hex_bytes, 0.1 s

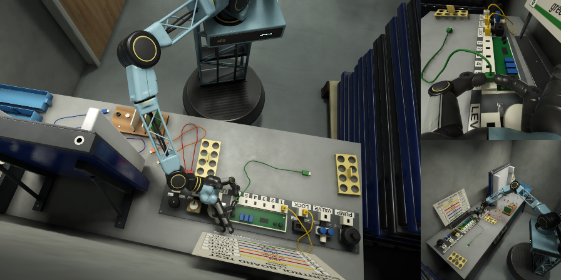R 81 1077 154, 85 48 -24, -26 -2 -97, 13, tips 0 -21 157, 30 126 156, 0 16 159, -30 127 155. Base. Camera 1140, -3 93 37, 100 3 0

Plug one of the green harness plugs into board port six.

7FA801809800800800FFF800800800800800800800800800800800800800800800
